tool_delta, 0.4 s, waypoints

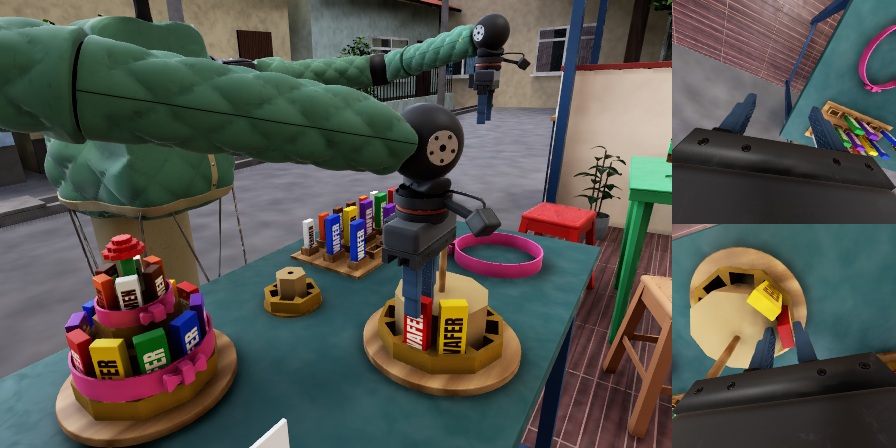R 98 285 475, 0 100 0, -62 0 -79, 26. L 394 124 1140, 0 100 0, -48 0 -88, 74. Base. Camera 391, -1 34 94, 100 4 0

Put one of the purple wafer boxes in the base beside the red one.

R496496467500500493500 L500500500 B500500500
